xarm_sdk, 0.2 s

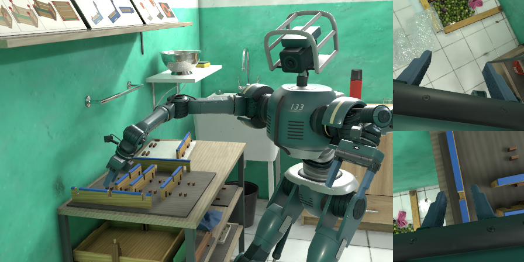R 653 -350 103, 32 -42 -85, -79 -61 1, 41. L 339 415 228, 55 -1 -83, -2 -100 1, 84. Base. Camera 1273 1058 681, -57 -78 -26, -80 59 -3
right.set_servo_cartesian([652.9, -349.6, 102.7, 179.2, -31.8, -51.7])
right.set_gripper_position(313)
left.set_servo_cartesian([339.4, 415.4, 228.0, 179.5, -33.7, -0.6])
left.set_gripper_position(651)
base.move(0.0, 0.0, 0.0)

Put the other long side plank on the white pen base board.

right.set_servo_cartesian([660.2, -360.1, 84.7, 179.2, -31.8, -51.7])
right.set_gripper_position(317)
left.set_servo_cartesian([339.2, 415.1, 228.0, 179.5, -33.7, -0.6])
